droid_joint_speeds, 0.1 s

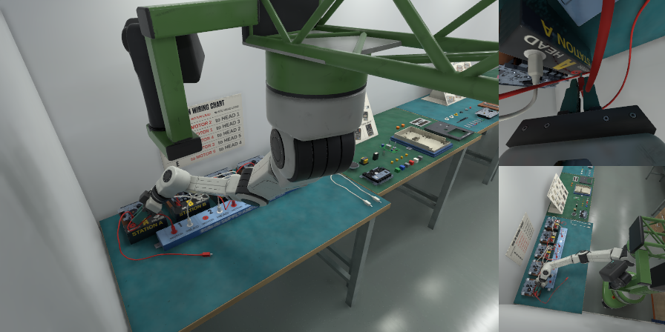R joints 18 42 -60 47 -97 46 112, 944 247 100, 30 68 -67, -92 40 0, 12. Torso joints 536. Base. Camera 22 300 812, 73 -43 -53, -54 -84 -5

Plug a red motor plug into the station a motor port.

[-0.25, 0.10, 0.13, -0.34, 0.18, -0.06, -0.17, 1.00, 0.000, 0.000, 0.000, 0.00]
